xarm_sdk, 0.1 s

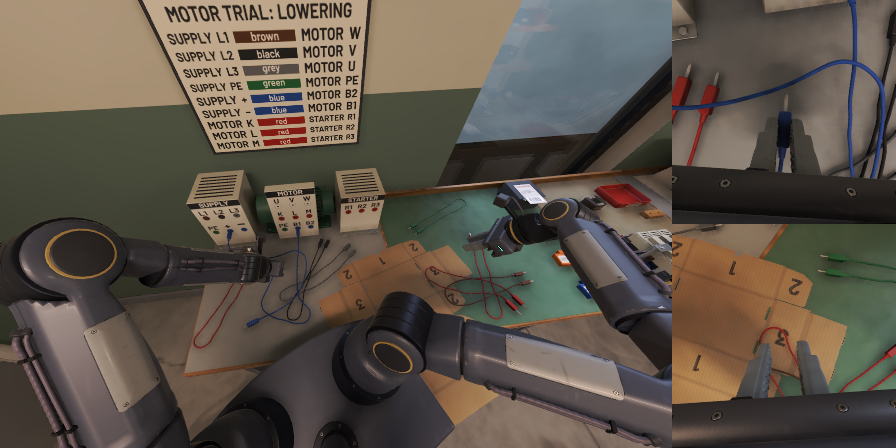R 139 -561 205, 45 13 -88, 27 -96 0, 24. L 459 -52 50, 37 -30 -88, -63 -78 0, 11. Base. Head -31 52. Camera 36 -41 749, 53 -32 -78, -52 -85 0
right.set_servo_cartesian([138.7, -560.7, 204.5, -180.0, -27.9, 15.7])
right.set_gripper_position(185)
left.set_servo_cartesian([458.5, -51.9, 49.7, -179.8, -28.3, -38.9])
left.set_gripper_position(87)
base.move(0.0, 0.0, 0.0)
head.move(-31.5, 51.5)

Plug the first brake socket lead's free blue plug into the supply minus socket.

right.set_servo_cartesian([137.8, -561.7, 204.2, -180.0, -28.0, 15.7])
left.set_servo_cartesian([459.9, -39.9, 91.3, -179.7, -28.3, -37.4])
left.set_gripper_position(2)
